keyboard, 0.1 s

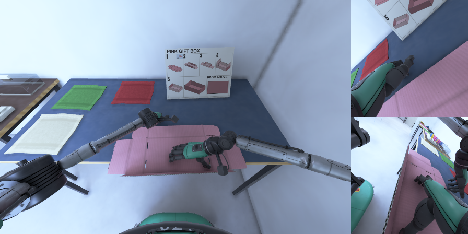R 60 574 234, -7 100 -7, -98 -6 17, 96, tips 15 -37 106, 21 130 107, 4 131 108, -13 130 105, -31 125 84. L -91 571 434, -1 100 -1, 1 -1 -100, 0, tips 64 -96 79, 23 -80 105, 5 -84 111, -13 -78 105, -32 -69 91. Base. Head 0 44. Camera 575, 0 74 67, 100 0 0

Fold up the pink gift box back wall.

R> w1 j1
